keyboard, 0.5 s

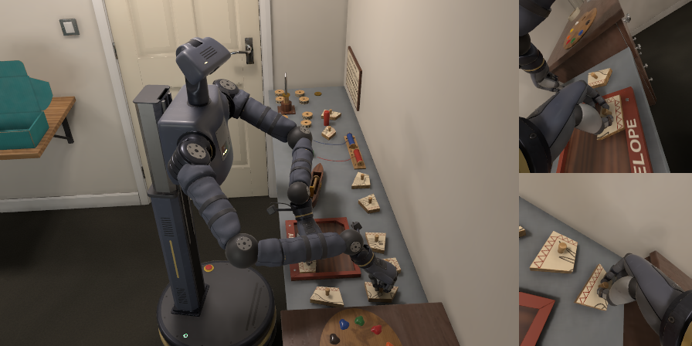R 315 1162 1018, 0 100 0, 99 0 -16, 1, tips 16 35 124, 16 57 126, 7 45 62, -10 43 56, -22 42 51. L 97 1157 1146, 0 100 -4, -32 4 95, 4, tips 15 -34 123, 16 -61 124, 7 -45 63, -10 -42 56, -22 -41 51. Base. Camera 1976, -3 57 82, 100 5 0

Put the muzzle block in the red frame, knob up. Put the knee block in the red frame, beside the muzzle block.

R> a7 r41 w6 q3 x1 L> d4 r38 w16 q1 z9 thumb 0 7 0 index -1 -5 1 middle 0 2 7 ring 0 2 4 little 1 2 4
